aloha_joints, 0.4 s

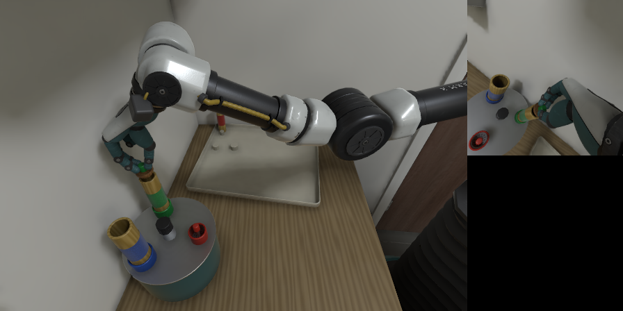R joints 85 12 43 -3 -84 9, 732 -385 1024, 1 0 -100, 94 -34 1, 7, tips 15 35 124, 24 56 125, 6 58 125, -10 43 56, -22 41 51. Torso joints 240. Base. Camera 649 -4 1325, -20 -72 -67, -93 34 -9
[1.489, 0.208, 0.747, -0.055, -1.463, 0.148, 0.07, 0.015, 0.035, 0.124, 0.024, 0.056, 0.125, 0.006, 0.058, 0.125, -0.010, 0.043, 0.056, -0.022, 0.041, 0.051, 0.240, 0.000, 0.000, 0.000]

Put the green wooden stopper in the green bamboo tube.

[1.472, 0.209, 0.766, -0.052, -1.465, 0.150, 0.00, 0.015, 0.045, 0.121, 0.023, 0.053, 0.124, 0.006, 0.053, 0.123, -0.010, 0.042, 0.056, -0.021, 0.041, 0.051, 0.240, 0.000, 0.000, 0.000]
